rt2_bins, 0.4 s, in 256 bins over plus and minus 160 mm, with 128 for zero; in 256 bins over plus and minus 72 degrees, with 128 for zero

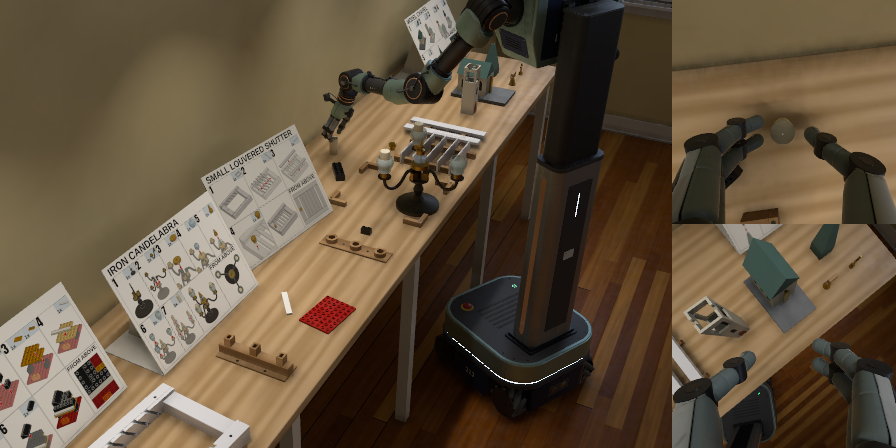R 508 -348 277, 36 -9 -93, -11 -99 6, 62, tips 0 -40 146, 12 39 147, -12 39 147. L 593 417 80, 30 11 -95, 33 -94 0, 44, tips 0 31 146, 12 -30 146, -12 -30 146. Base. Camera -1657 1895 1424, 70 -46 -54, -55 -84 0

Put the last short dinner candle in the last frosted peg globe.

0 128 128 128 128 128 128 128 128 128 128 128 128 128 128 128 128 128 128 116 128 128 128 165 128 128 128 128 128 128 128 128 128 128 128 128
